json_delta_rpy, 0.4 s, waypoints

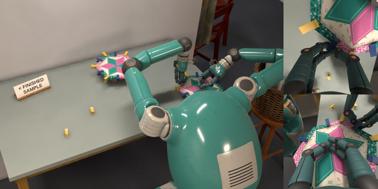R 340 -184 886, -6 83 -56, 99 -1 -13, 0, tips 0 -5 143, 12 1 145, -12 -1 143. L 433 -109 871, 0 0 -100, -96 29 0, 0, tips 0 7 145, 12 -10 147, -12 -2 144. Base. Camera -854 836 2182, 65 -36 -67, -45 -89 5

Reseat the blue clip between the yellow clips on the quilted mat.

{"right": {"position": {"x": -2.2, "y": -1.5, "z": -13.6}, "rotation": {"roll": -0.6, "pitch": 0.4, "yaw": 0.3}, "thumb": {"thumb_x": 0.0, "thumb_y": -2.6, "thumb_z": 0.7}, "index": {"index_x": 0.0, "index_y": 1.4, "index_z": 0.9}, "middle": {"middle_x": 0.0, "middle_y": 4.9, "middle_z": 3.4}}, "left": {"position": {"x": -3.0, "y": -4.1, "z": -0.1}, "rotation": {"roll": 0.1, "pitch": 0.2, "yaw": 0.0}, "thumb": {"thumb_x": 0.0, "thumb_y": -8.6, "thumb_z": -3.6}, "index": {"index_x": 0.0, "index_y": 15.7, "index_z": -7.3}, "middle": {"middle_x": 0.0, "middle_y": 1.9, "middle_z": -0.7}}, "base": {"forward": -0.2, "left": -0.1, "turn_left": 0.0}}
